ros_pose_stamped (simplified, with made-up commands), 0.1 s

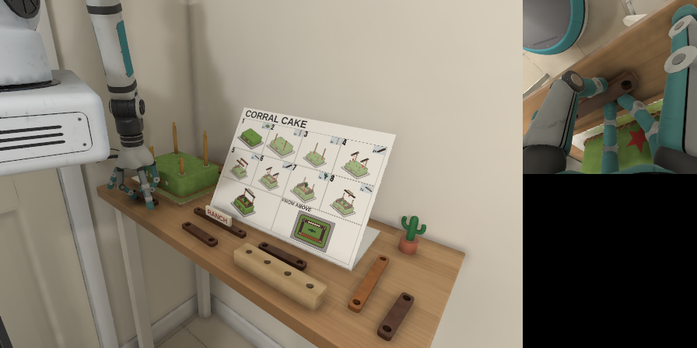R 282 388 841, 0 0 -100, 94 34 0, 21, tips 0 -18 145, 99 -32 140, 11 16 145, -11 16 145, -99 -32 140. Base. Camera 118 -485 1257, 52 76 -39, 83 -55 3
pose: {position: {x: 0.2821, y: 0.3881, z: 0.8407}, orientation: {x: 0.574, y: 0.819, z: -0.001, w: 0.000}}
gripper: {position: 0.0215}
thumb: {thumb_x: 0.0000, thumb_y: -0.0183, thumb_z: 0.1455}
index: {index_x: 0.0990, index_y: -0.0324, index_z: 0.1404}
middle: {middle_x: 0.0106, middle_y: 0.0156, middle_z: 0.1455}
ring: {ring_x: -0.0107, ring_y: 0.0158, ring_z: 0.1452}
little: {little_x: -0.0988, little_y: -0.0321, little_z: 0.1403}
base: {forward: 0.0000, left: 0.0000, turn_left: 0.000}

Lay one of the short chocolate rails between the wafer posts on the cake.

pose: {position: {x: 0.2857, y: 0.3849, z: 0.8627}, orientation: {x: 0.552, y: 0.834, z: -0.002, w: 0.000}}
gripper: {position: 0.0065}
thumb: {thumb_x: 0.0000, thumb_y: -0.0069, thumb_z: 0.1393}
index: {index_x: 0.0960, index_y: -0.0314, index_z: 0.1424}
middle: {middle_x: 0.0052, middle_y: 0.0069, middle_z: 0.1404}
ring: {ring_x: -0.0067, ring_y: 0.0078, ring_z: 0.1412}
little: {little_x: -0.0945, little_y: -0.0303, little_z: 0.1428}
base: {forward: -0.0001, left: -0.0002, turn_left: 0.000}
